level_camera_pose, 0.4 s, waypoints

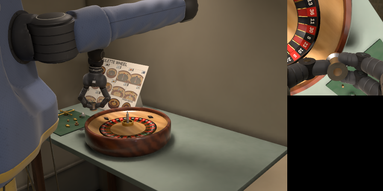R -254 586 1628, -11 99 0, -99 -11 -1, 9, tips 0 -17 158, 15 14 160, -15 14 160. Base. Camera 716, -1 31 95, 100 3 0
R436646657489599500401489499009t500500500i500500500m500500500 B500500500

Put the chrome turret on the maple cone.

R472637641489599500401489499000t500507497i500492496m500493497
